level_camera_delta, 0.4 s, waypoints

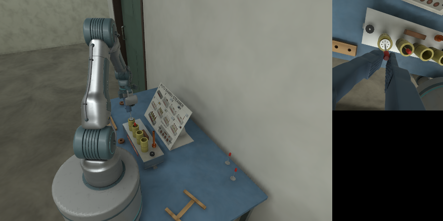R -225 761 1032, 4 100 -4, 46 -5 -89, 10. Base. Camera 1009, 1 60 80, 100 -1 0

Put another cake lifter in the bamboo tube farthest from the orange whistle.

R500517500500500499490
